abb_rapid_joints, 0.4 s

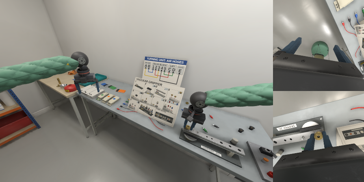R joints -21 110 6 139 91 -65 -86, 481 -404 87, 0 0 -100, 65 76 0, 27. L joints 99 49 -86 107 -82 98 -121, 743 218 259, 0 0 -100, 0 -100 0, 110. Torso joints 638. Base. Camera 150 -16 572, 86 -14 -50, -16 -99 0
T_ROB_R: MoveAbsJ [-20.7,110.4,6.3,139.0,91.1,-65.2,-85.7], vmax, fine, tool0;
T_ROB_R: g_MoveTo 26.9;
T_ROB_L: MoveAbsJ [98.6,48.7,-86.3,107.2,-81.8,97.9,-120.7], vmax, fine, tool0;
T_ROB_L: g_MoveTo 110.0;
Set_torso [637.8];
Set_base [0.0,0.0,0.0];

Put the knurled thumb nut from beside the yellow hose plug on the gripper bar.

T_ROB_R: MoveAbsJ [-20.6,111.1,5.6,138.9,91.1,-64.4,-33.9], vmax, fine, tool0;
T_ROB_R: g_MoveTo 0.2;
